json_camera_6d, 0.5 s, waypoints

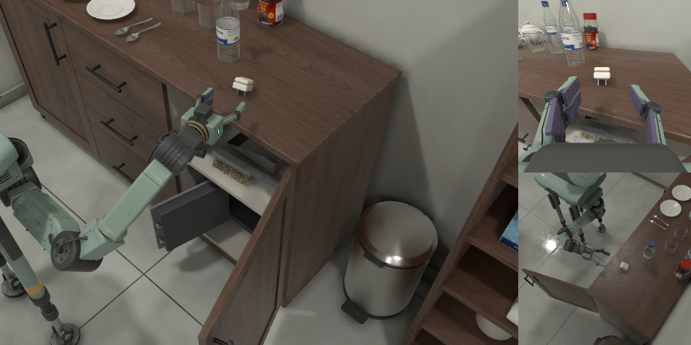R -85 -173 1334, 39 -54 75, 92 31 -25, 76. Camera 1749, 2 -66 -75
{"arm": {"position": [-0.085, -0.173, 1.334], "rotation": [0.098, -0.780, -0.619, 0.917, 0.312, -0.249], "gripper": 0.076}}

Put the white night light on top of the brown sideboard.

{"arm": {"position": [-0.057, -0.233, 1.392], "rotation": [0.227, -0.920, -0.321, 0.914, 0.315, -0.255], "gripper": 0.073}}
